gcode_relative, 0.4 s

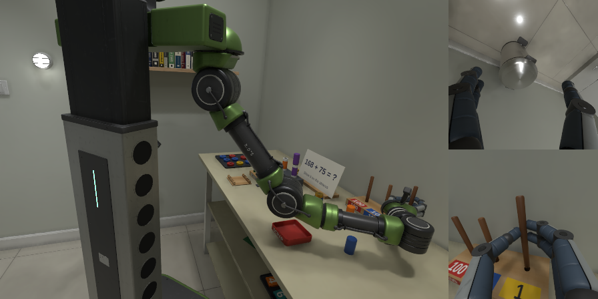R 432 -806 906, 92 -40 -1, -40 -92 0, 5, tips 0 -11 144, 12 11 146, -12 11 146. L 442 584 644, -15 26 -95, -95 23 21, 126, tips 0 75 145, 12 -74 147, -12 -74 147. Base. Camera -537 -591 1292, 84 46 -30, 49 -87 5

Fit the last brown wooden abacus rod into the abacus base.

T1 G91 G1 X0.5 Y0.1 Z-8.9 A0.0 B0.0 C0.0 S0.0
